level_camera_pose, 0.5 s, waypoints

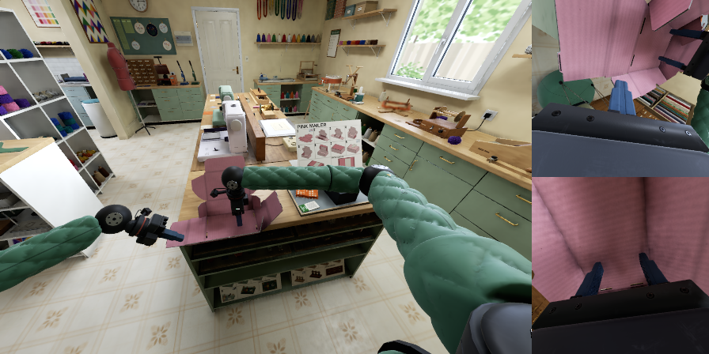R -113 593 512, 1 100 0, -20 0 98, 64. L -314 569 390, 71 69 15, 67 -73 14, 0. Base. Head -14 36. Camera 620, 0 60 80, 100 0 0
R472648378501600500480500598064 L422642348571569515567427514000 B500500500 E500500

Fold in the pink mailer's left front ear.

R472654378500600500480500598064 L425646334575564516563423513000 E500499
